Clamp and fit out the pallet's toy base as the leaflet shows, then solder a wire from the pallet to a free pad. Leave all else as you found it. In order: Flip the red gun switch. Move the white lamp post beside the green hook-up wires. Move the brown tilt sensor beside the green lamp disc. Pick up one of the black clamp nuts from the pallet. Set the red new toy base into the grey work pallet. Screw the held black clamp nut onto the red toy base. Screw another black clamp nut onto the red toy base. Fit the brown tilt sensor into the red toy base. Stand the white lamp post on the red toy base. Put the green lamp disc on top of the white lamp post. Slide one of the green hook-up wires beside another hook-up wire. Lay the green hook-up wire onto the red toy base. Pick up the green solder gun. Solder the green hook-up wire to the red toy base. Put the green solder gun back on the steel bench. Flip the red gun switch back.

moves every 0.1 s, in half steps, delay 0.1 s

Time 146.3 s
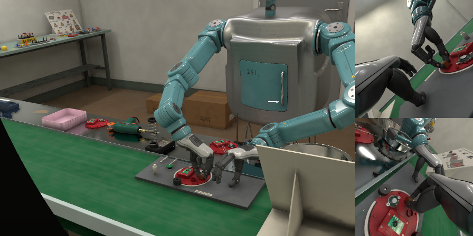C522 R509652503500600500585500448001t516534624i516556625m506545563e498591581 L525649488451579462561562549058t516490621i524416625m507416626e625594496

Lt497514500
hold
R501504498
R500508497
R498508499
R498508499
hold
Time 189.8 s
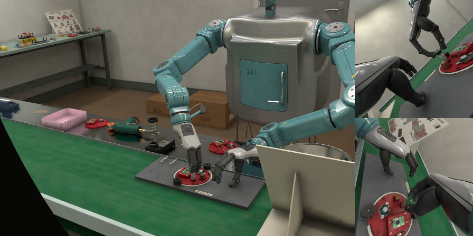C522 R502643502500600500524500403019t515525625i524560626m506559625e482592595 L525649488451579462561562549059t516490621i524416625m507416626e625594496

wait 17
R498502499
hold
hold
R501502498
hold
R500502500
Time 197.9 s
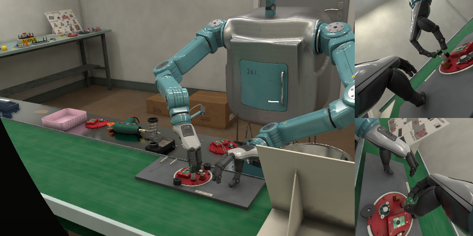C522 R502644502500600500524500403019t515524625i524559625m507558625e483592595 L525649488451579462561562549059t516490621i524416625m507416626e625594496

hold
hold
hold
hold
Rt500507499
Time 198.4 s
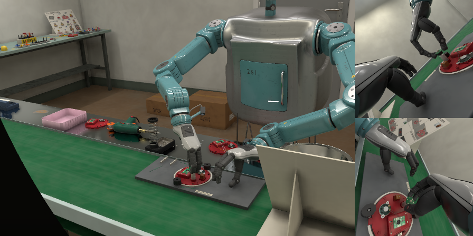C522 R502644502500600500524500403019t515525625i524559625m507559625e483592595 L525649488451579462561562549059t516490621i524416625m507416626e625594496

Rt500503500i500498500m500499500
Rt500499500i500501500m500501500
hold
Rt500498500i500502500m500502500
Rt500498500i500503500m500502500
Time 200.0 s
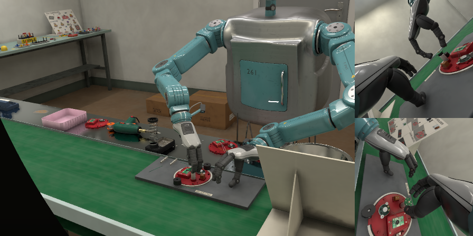C522 R502641502500600500524500403035t515522624i524571625m507571625e482591595 L525649488451579462561562549059t516490621i524416625m507416626e625594496

R501490490484500497500
R501496490483500495500
R501498490484500494500
R499500492486500495500
R501500493487500497500
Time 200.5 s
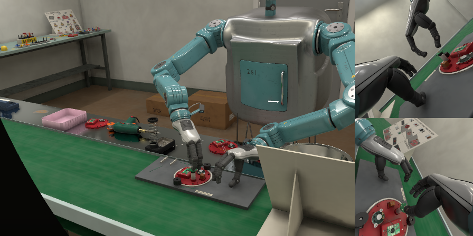C522 R503639499504599486524485404035t515522624i523571625m507571625e480593599 L525649488451579462561562549059t516490621i524416625m507416626e625594496

R501500493489500498500
R501500493489500498500
R500502494491500498500
R500508497494500498500
R500514497496500499500
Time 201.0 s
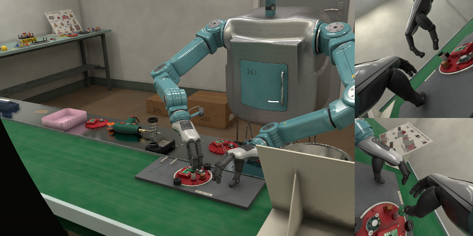C522 R503639497506597476524475406035t515522624i523571625m507571625e480596602 L525649488451579462561562549059t516490621i524416625m507416626e625594496

R500514497
R500512497
R500512497t500501501
hold
hold
Rt501502500
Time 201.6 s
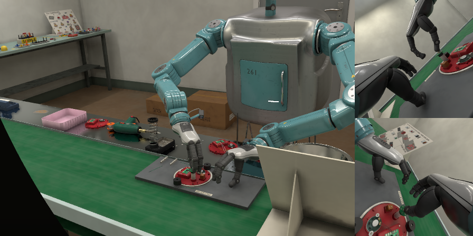C522 R503640497506597475523474406035t515521624i523571625m507571625e480597602 L525649488451579462561562549059t516490621i524416625m507416626e625594496

hold
hold
hold
hold
Rt500502500
hold
hold
Rt501503500
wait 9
Rt500503500
hold
R498508499t500502500i500498500m500498500
R492492503503496500500t500505499
R479474511507492504500t500506499i500498500
R454482528516484509500t500506499i500497499m500498499
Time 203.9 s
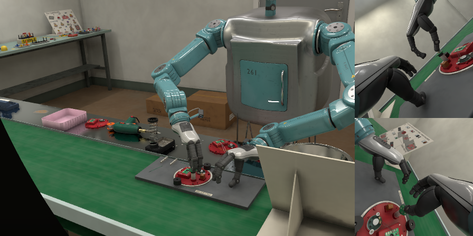C522 R503640498506597476525475406031t515524624i523570625m507570625e480596602 L525649488451579462561562549059t516490621i524416625m507416626e625594496

R431506546526476512500t500499500i501500500m499500500
R418520553533472513500t500497501
R419520556533470513500m500501501
R420520555533470513500
R421522553532472515500
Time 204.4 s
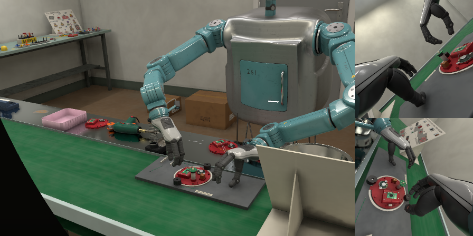C522 R485640510498600499546500411029t515525624i524569625m506570625e476588602 L525649488451579462561562549059t516490621i524416625m507416626e625594496

R431520548529474512500i499500500
R440516541525478511500
R454514531520482510500
R467510522515488508500
R482506511507494504500
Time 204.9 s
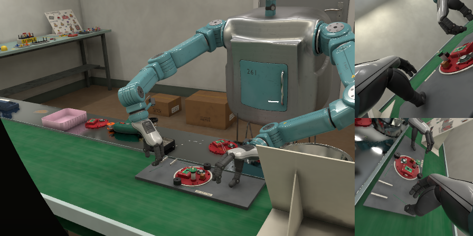C522 R467645523485597521563525426030t515524625i523569625m506570626e479583595 L525649488451579462561562549059t516490621i524416625m507416626e625594496

hold
R498502499502500501500
hold
hold
hold
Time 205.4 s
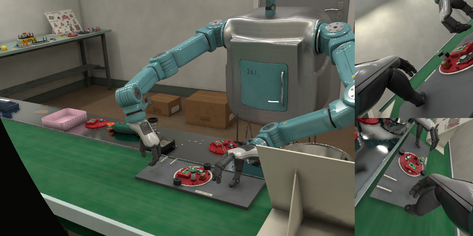C522 R465645525483596524564529429030t515524625i523569625m506570626e480582594 L525649488451579462561562549059t516490621i524416625m507416626e625594496

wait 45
Lt499513499
hold
hold
Lt498514500
hold
R500510500
R500524500500502500500
R503530500
R503528500
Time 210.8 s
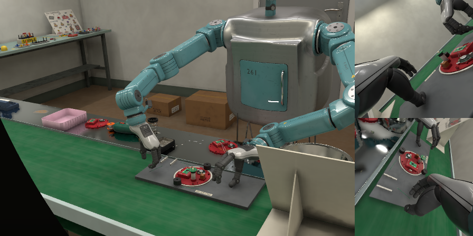C522 R465648525483596524563529428030t515524625i523569625m506570626e480583593 L525649488451579462561562549059t516490621i524416625m507416626e625594496

R501522498
R500518497
R497512500500502500500
R495506506500506500500
R492504512500514500500
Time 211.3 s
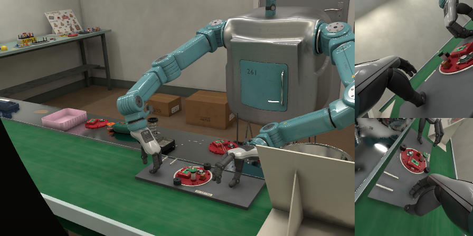C522 R465652525484596524563529427030t515524625i523569625m507570625e482586592 L525649488451579462561562549059t516490621i524416625m507416626e625594496

R491504513500524500500i501500500e475500531
R491506513502532501500e474500536
R491506516503536500500
R494506516501536498500i500499500
R495506517500536500500
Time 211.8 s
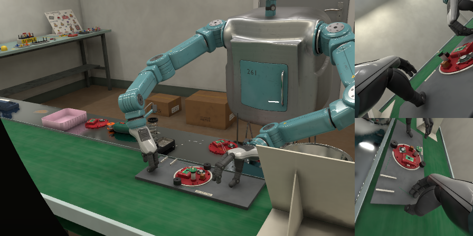C522 R464652528490596527543529414031t515524625i524570625m507570626e476586600 L525649488451579462561562549059t516490621i524416625m507416626e625594496

R495506517502536501500
R498506517503536500500
R498506517501536498500i499499500
R498506517500536500500
R500504516502536501500m500499500
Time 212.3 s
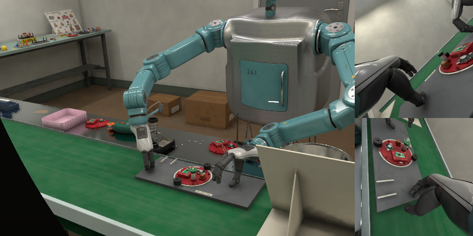C522 R464652532500596528513528405030t515524625i524569625m507570625e471587609 L525649488451579462561562549059t516490621i524416625m507416626e625594496

R502504515503534500500
R501504514501530498500e491494519
R501504511500524500500
R501496508502516501500
R500482503m500501500 Lt498513499
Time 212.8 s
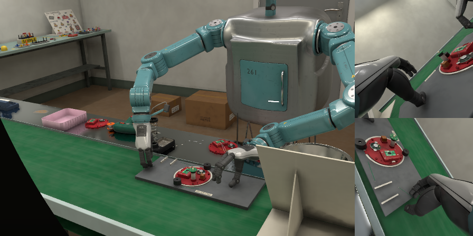C522 R465652535507596528487528405030t515524625i523569625m506569625e469586615 L525649488451579462561562549059t516490621i524416625m507416626e625594496

R495468496494500500500
R490466494486500504500
R484472494481500507500i500501500 Lt498514500
R483476493478498507500
R484482491479498506500
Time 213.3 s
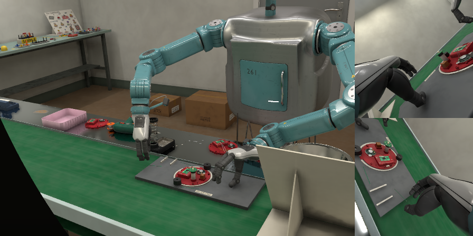C522 R462645534504598517485518403030t515524625i523569625m507570625e467584620 L525649488451579462561562549059t516490621i524416625m507416626e625594496

R488488492483500504500
R491492495489500504500
hold
hold
hold
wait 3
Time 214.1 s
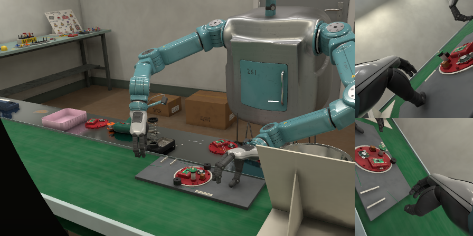C522 R460642533501600507485507401030t515524625i523570625m507570625e465585625 L525649488451579462561562549059t516490621i524416625m507416626e625594496

hold
Lt498513499
hold
hold
hold
Lt498514500
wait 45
R508510499507504498500
R518518500514508493500
R521520500517508493500
R520520502515508495500
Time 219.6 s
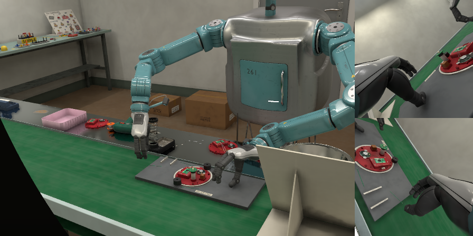C522 R462644533503599512482512402030t515524625i523570625m507570625e466585623 L525649488451579462561562549059t516490621i524416625m507416626e625594496

R517518502515508495500
R517516502515506495500
R516516500512506495500
R513516501508504497500
R507518501507502498500
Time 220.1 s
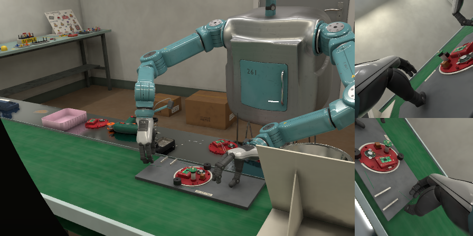C522 R467649534509597524477526406030t515524625i523570625m507570625e468586617 L525649488451579462561562549059t516490621i524416625m507416626e625594496

R504520498504502498500
R503518500
R500514500
R500508503
R502508510500502500500
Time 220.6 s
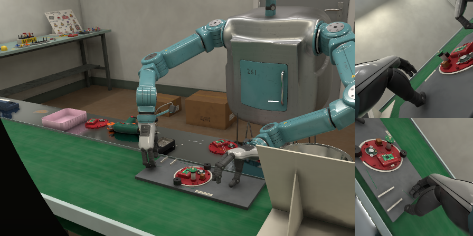C522 R468652535511596527476529407030t515524625i523569625m506569625e469588616 L525649488451579462561562549059t516490621i524416625m507416626e625594496

R504508517502506501500
R506508521503508500500i501499500
R506508521503510500500e493496517
R506508521503510500500
R505508518503508500500
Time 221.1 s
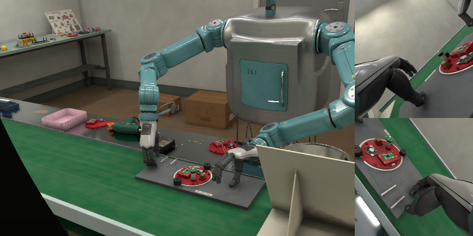C522 R469652538512596525470528409031t515524625i524570625m506570625e468587619 L525649488451579462561562549059t516490621i524416625m507416626e625594496

R505506515501506498500i500498501
R502494510
R499480504i499498500
R490468499495500503500
R479468500486500509500
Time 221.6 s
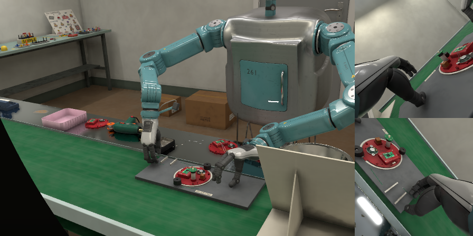C522 R470650541513596525467528410030t515524625i524569626m506570625e467586622 L525649488451579462561562549059t516490621i524416625m507416626e625594496

R470474500481500513500i500501500
R469478499479500511500
R473484500482498508500
R482488500486498507500
R490494499493500505500
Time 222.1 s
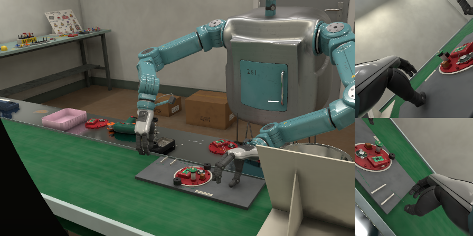C522 R463644540504599510465511407030t515524625i524569626m506570625e464584630 L525649488451579462561562549059t516490621i524416625m507416626e625594496

hold
hold
hold
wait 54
R500490500
R500480500
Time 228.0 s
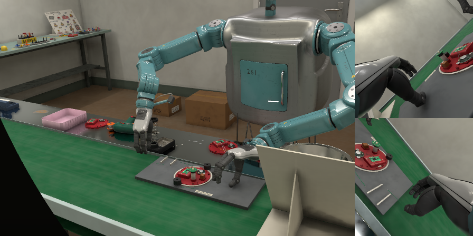C522 R462643540502600507465507407030t515524625i524569626m506570625e464584632 L525649488451579462561562549059t516490621i524416625m507416626e625594496

R498476499
R500480497
hold
R498498499
hold
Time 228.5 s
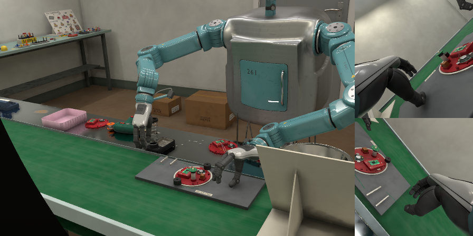C522 R462638540502600507465507407030t515524625i524569626m506570625e464583632 L525649488451579462561562549059t516490621i524416625m507416626e625594496

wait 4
Rt500498500i500503500m500499499
Rt500490501i499512502m499489492
Rt500480502i497521502m499476475
Rt500471499i494527499m499477461
Rt501476498i495522497m501488462
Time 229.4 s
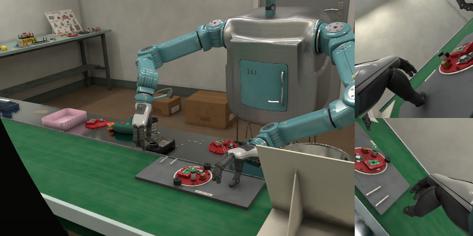C522 R462638540502600507465507407039t515515626i523581628m505557616e464583632 L525649488451579462561562549059t516490621i524416625m507416626e625594496

Ri495513497m501496477
Rt500491498i497505499
Ri498503499m500499495
Rt500497499i499503499m500500496
hold
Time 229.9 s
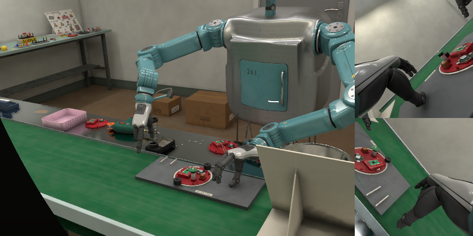C522 R462638540502600507465507407069t515489623i516604625m506543577e464583632 L525649488451579462561562549059t516490621i524416625m507416626e625594496

Rt500499500 Lt499513499
R501502498t500506501i500497501
R503514497503510497500t500512501i500491501
R503528497507524495500t500513501i500488501 Lt499512500
R505538497510530495500t500511501i500488498 Lt498514500
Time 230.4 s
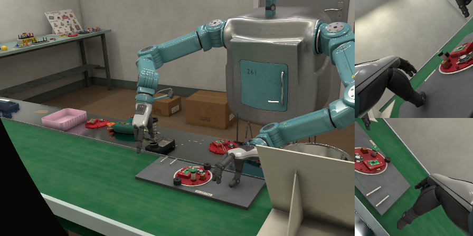C522 R462639540503600507462508408065t515492624i516600625m506543574e464583631 L525649488452579462561562549059t516490621i524416625m507416626e625594496

R505540497510532495500i500489491e508512473
R504534495508528497500t500502497i500488483
R503524497507520498500t500505493i500489484
R501516498504512498500t500509486i501490491
Rt500511484i501490498
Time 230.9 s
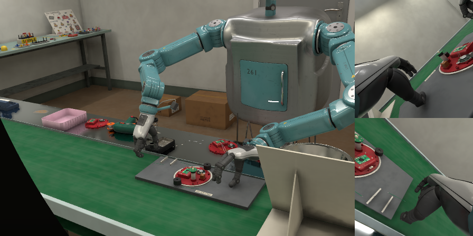C522 R463647540510599513441517421041t516505623i516579610m506543574e466586625 L525649488451579462561562549059t516490621i524416625m507416626e625594496

Rt500510488i501489500
Rt501511494i502488500
Rt501509498i501489500
Rt502511499i501495500
Ri500496500
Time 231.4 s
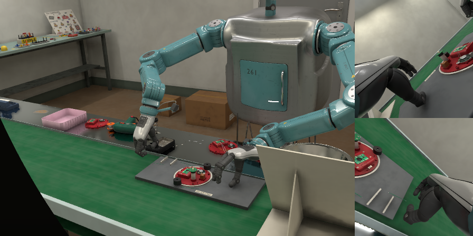C522 R464648540510598514439517422016t516522607i518562608m506543574e466587625 L525649488451579462561562549059t516490621i524416625m507416626e625594496

Rt501507500
Rt500507500
Rt499498499i500497498m500500499
Rt500498499i500500499m500501500
Rt500502500
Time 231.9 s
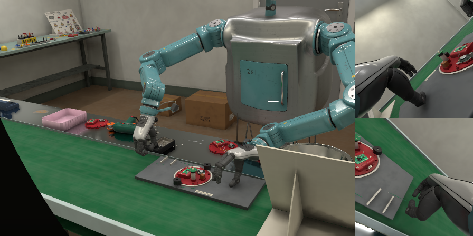C522 R464648540510598514439517422003t518533607i518558608m506543574e466587625 L525649488451579462561562549059t516490621i524416625m507416626e625594496

Rt500503500m500500501
Rt500504500
Rt500500499i500498500
Rt501500500i500499500
Rt500500499
Rt500503499i500498499m500500497
Rt500501500i500501500m500501500
Rt500501500i500498499m500500499
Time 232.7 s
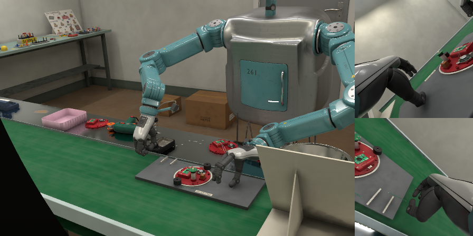C522 R464648540510598514439517422001t518535605i518558607m506543573e466587625 L525649488451579462561562549059t516490621i524416625m507416626e625594496

Rt500500501i500501501m500500502
Rm500500501
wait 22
R501504498
R501518498
R500534497
R500538497 Lt498513499
R501536498
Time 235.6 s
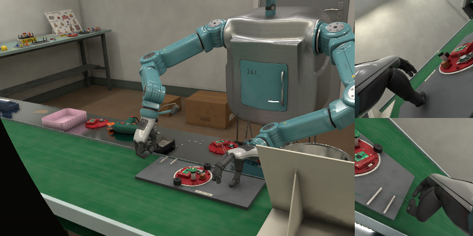C522 R464652539510598514439517422001t518535606i519559608m506544574e467589624 L525649488451579462561562549059t516490621i524416625m507416626e625594496

R500530500
R500524500 Lt498514500
R500520500 Lt498512500
R500516500 Lt498514500
R500508497
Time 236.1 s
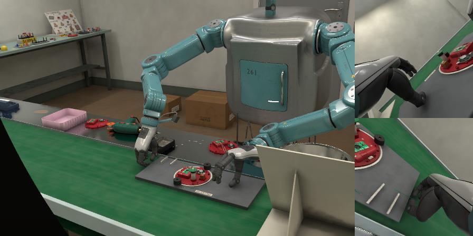C522 R464659540511598514439517422001t518535606i519559608m506544574e469592624 L525649488451579462561562549059t516490621i524416625m507416626e625594496

hold
hold
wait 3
Rt500504500i500496500
Ri500495500
Rt500504500i500495500
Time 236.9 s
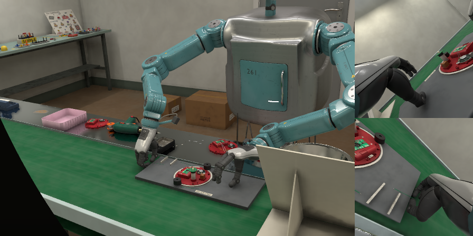C522 R464660539510599514439517422000t517537606i518557608m506544574e469592623 L525649488451579462561562549059t516490621i524416625m507416626e625594496

Ri501495499
Rt500503500
Rt500501500i500499500
Rt500500499i500498499m500500499
Rt501502498i501497498m500500497
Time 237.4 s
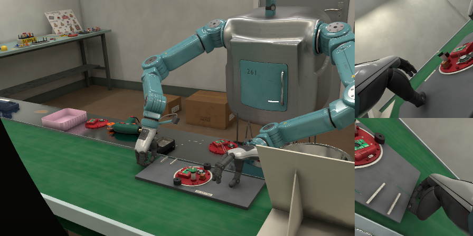C522 R464660539510599514439517422000t517539607i519553608m506544574e469592623 L525649488451579462561562549059t516490621i524416625m507416626e625594496

hold
Rt501503498i501496498m500500497
Rm500500497
Ri500497499m500500497
Rt500502500i500499500m500500497
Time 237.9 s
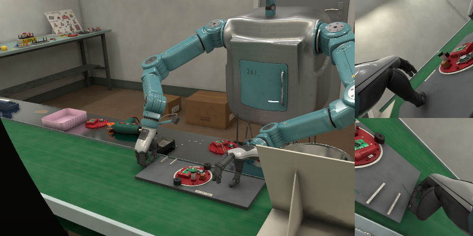C522 R464660539510598514439517422000t518540605i520550607m506544570e469592623 L525649488451579462561562549059t516490621i524416625m507416626e625594496

Rt500501500m500500497
R500502500m500500499
Rt500502499
R497502500
R494500500
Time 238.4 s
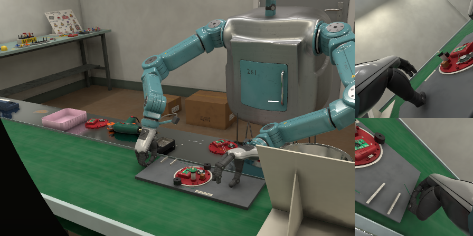C522 R464660539510599514439517422000t518540606i520551608m506544567e469592623 L525649488451579462561562549059t516490621i524416625m507416626e625594496

R492498503
R489498504
R490498502
R493498502
R496500502
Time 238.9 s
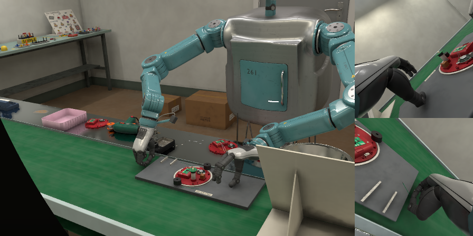C522 R462659540510599514440517422000t518540606i520551608m506544567e468592624 L525649488451579462561562549059t516490621i524416625m507416626e625594496

hold
hold
hold
hold
hold
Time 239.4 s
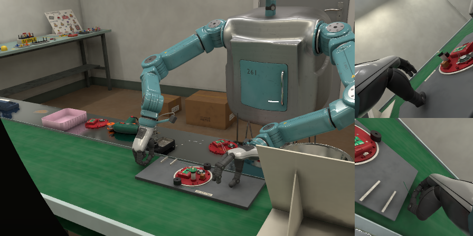C522 R461659541510599514439517422000t518540606i520551608m506544567e468592625 L525649488451579462561562549059t516490621i524416625m507416626e625594496

Rm500500501
Rt500501500i500499500m500500501
Rt500499500i500501500m500500499
Rt500498500i500502500m500500499
Rt500497500i500503500
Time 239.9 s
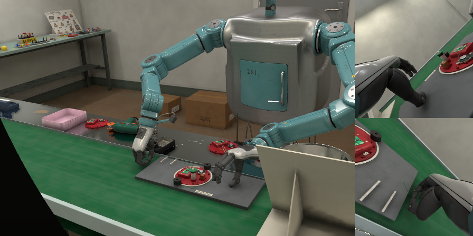C522 R461659541510598514439517422000t518540606i520551608m506544567e468592625 L525649488451579462561562549059t516490621i524416625m507416626e625594496

Rt500495500i499507500m500500503
Rt500497500m500500505
Rm500500506
Ri499502500
hold
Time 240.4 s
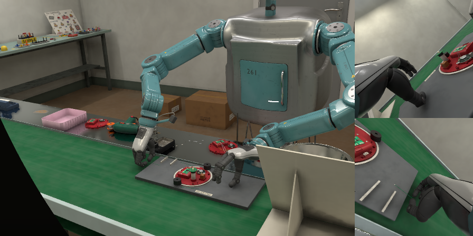C522 R461659541510598514439517422000t518535606i519558608m506543572e468592625 L525649488451579462561562549059t516490621i524416625m507416626e625594496

Rm500500501
hold
Rm500500501
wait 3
R499476502499500502500
R499450502496500502500
R498438506493500505500e483470522
R499442510491500508500
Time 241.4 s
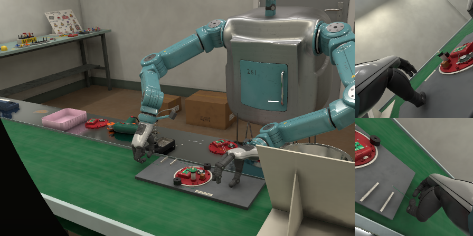C522 R461654541510599512439515422001t518535606i518559608m506543574e467590626 L525649488451579462561562549059t516490621i524416625m507416626e625594496

R499450510491500508500
R499464507493500505500
R499482502
hold
R498500499500500500500
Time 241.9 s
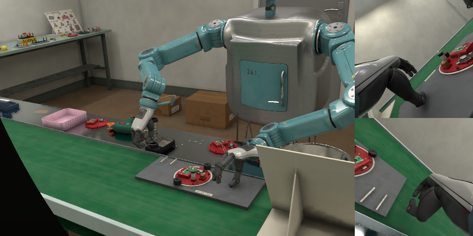C522 R461643543504600505439507421001t518535606i518559608m506543574e464585632 L525649488451579462561562549059t516490621i524416625m507416626e625594496

hold
R500502500
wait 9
Lt499514499
hold
hold
Lt499512500
Lt498514500
Lt499512500
Lt498514500
hold
hold
hold
hold
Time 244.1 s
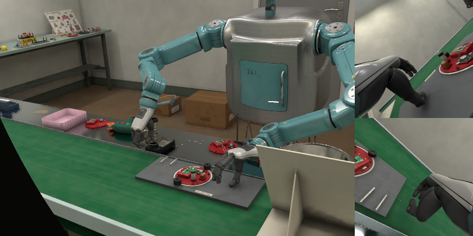C522 R461643543504600505439507421001t518535606i518559608m506543574e464585632 L525649488451579462561562549059t516491621i524416625m507416626e625594496

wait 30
R500502497
R506514490504504498500
R512526484508510494500
R512528481508510494500
R509522484507508495500
R505512491
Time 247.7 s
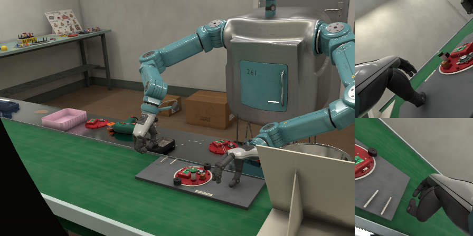C522 R463647540508599510435513425001t518535606i518559608m506543574e466587627 L525649488451579462561562549059t516491621i524416625m507416626e625594496

hold
hold
Lt499513499
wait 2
Lt498514500
hold
Lt499512500
Lt499514499
Lt499513499
hold
Lt499512500
Lt498514500
Lt499512500
Lt498514500
